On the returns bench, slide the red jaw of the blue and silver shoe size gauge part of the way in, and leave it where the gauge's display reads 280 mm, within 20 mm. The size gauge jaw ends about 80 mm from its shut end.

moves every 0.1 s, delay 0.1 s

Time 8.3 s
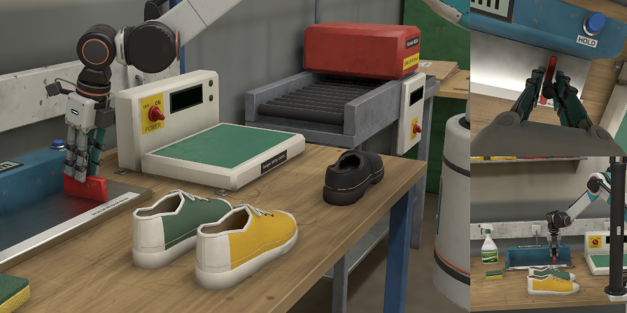C518 R420604562477597513550500586044e538487554

R502497501500500500515
R503489500
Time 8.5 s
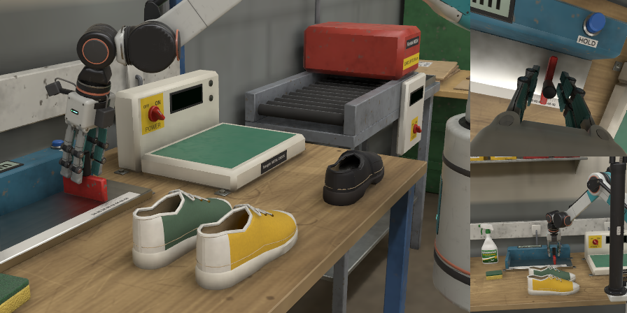C518 R420604562478597513550500586048e538486554

R505478498
R508464496
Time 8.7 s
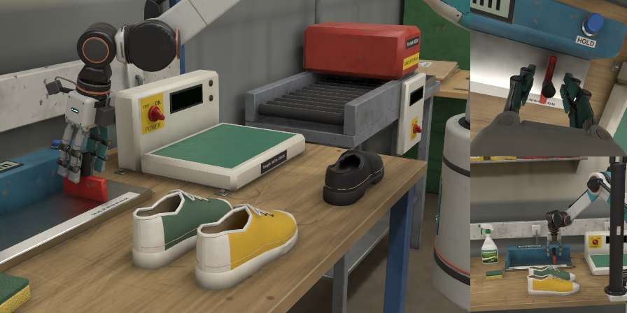C518 R420602562478597513550500586060e540484554

R510453495
R511448495
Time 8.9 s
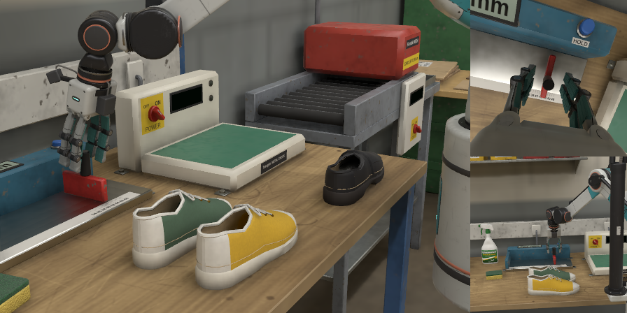C518 R422593561478597513550500586060e544477554

R510449495
R509456496
